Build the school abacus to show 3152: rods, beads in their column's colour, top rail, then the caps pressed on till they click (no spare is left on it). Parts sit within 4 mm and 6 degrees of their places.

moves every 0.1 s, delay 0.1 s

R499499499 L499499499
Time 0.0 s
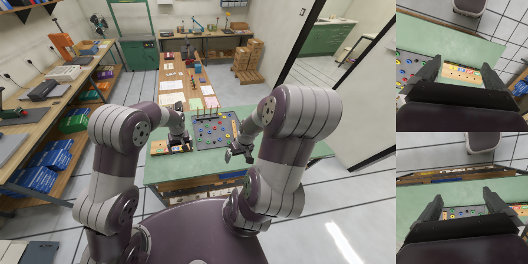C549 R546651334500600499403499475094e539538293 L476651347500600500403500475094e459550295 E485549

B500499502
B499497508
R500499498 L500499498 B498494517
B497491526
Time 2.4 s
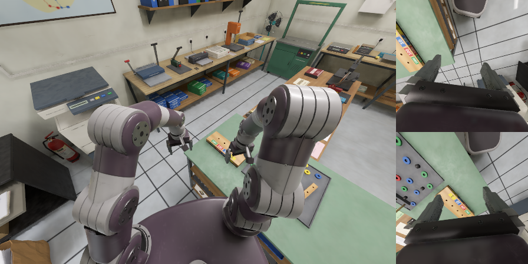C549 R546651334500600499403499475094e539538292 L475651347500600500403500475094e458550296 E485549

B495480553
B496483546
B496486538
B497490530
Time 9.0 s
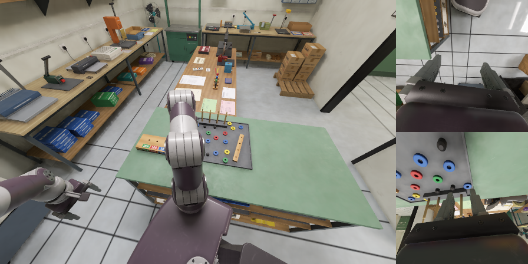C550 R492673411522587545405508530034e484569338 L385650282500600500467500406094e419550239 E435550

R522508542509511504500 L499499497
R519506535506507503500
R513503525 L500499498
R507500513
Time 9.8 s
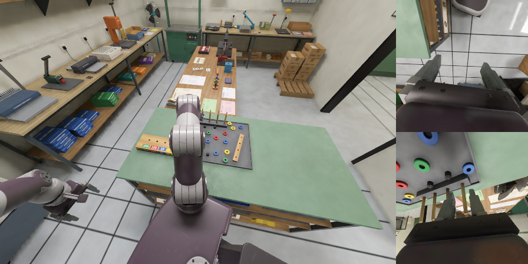C550 R501677429524583550410500543034e489581348 L385650281500600501468501405094e419550238 E435550

hold
L501499498
hold
hold
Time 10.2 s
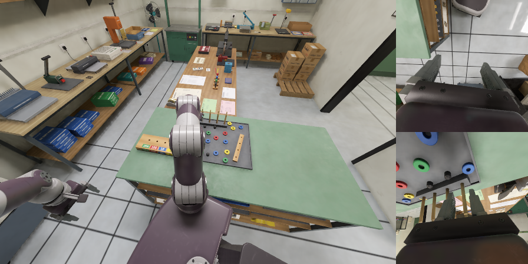C550 R500677428524583550410500543034e489581348 L385650281500600501468501405094e419550238 E435550

hold
R504501505500500500497
R507503512500500500494
R509504517499500500500 L501499499
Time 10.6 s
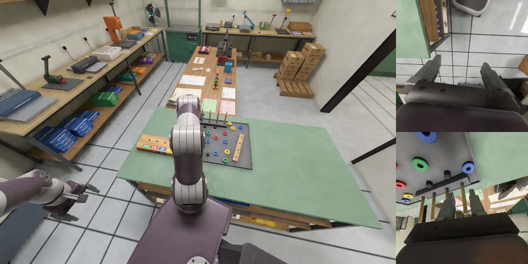C550 R501678430524583550410500543034e489582349 L385650281500600501468501405094e419550238 E435550

R510503518499500500492
R509502516
R507499512
R504498506
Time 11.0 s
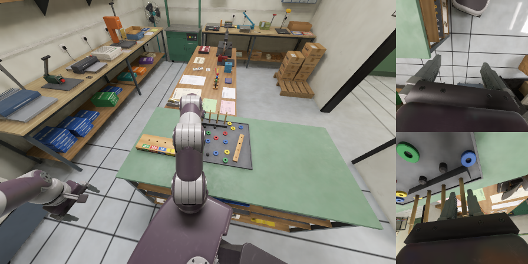C550 R505680437524584549410501543026e491586354 L385650281500600501468501405094e419549238 E435550

hold
hold
hold
hold
R500498499501500500474
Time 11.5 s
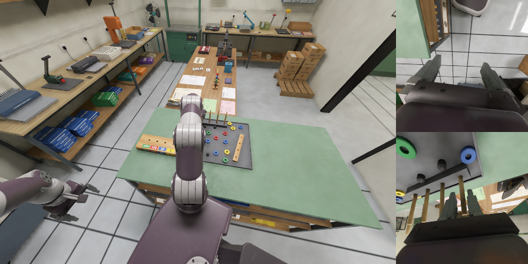C550 R505679439524584549410501543026e491587356 L385650281500600501468501405094e419549238 E435550

hold
R500498498500500501500
R501499498
R501499499500500500500
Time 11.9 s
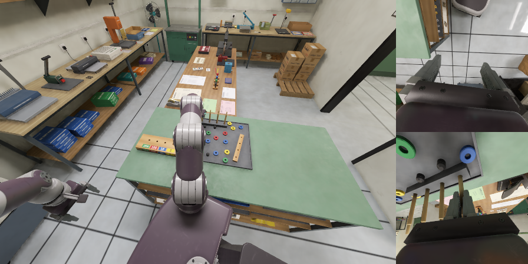C550 R505679439524583550410500543011e491587355 L385650281500600501468501405094e419550238 E435550

hold
hold
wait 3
R500497498
hold
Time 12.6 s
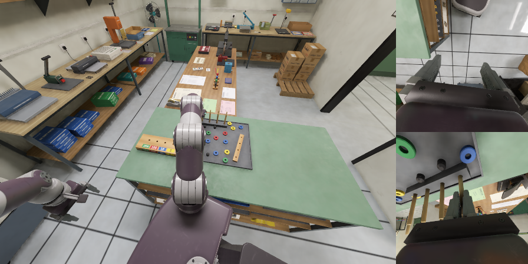C550 R505679439524584550410500543011e491587356 L385650281500600501468501405094e419549238 E435550

hold
R501498498
hold
R501497498
R500489498
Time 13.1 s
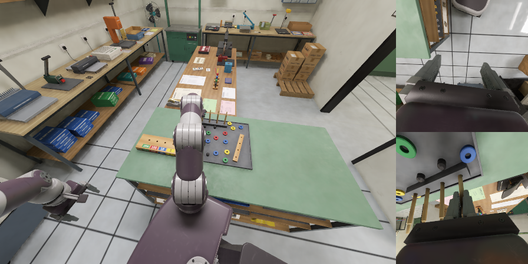C550 R506679439524583550410500543011e491586355 L385650281500600501468501405094e419550238 E435550

R500479498
R497470496
R491466493
R476471486500498500500
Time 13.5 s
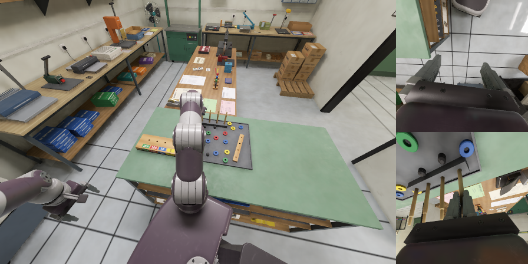C550 R505672438524583550410500543011e491581353 L385650281500600501468501405094e419549238 E435550

R461480479500497500500
R452489474499497500500
R450493473499496500500
R450495473499496501500e477488484
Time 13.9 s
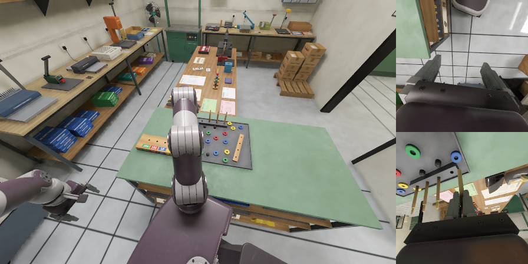C550 R491663431522583551408500540011e484572346 L385650281500600501468501405094e419550238 E435550

R450496473500496501500e478490485
R449497472500496501500e476492485
R449497472500496500500
R449496472499496500500
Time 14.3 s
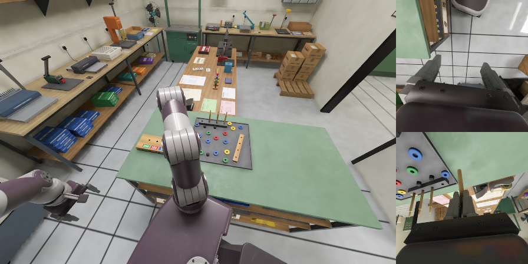C550 R470661421519583552406500535011e475568339 L385650281500600501468501405094e419550238 E435550

R449495473499496501500
R449495473500496501500
R449496473500496500500
R449496473500496500500
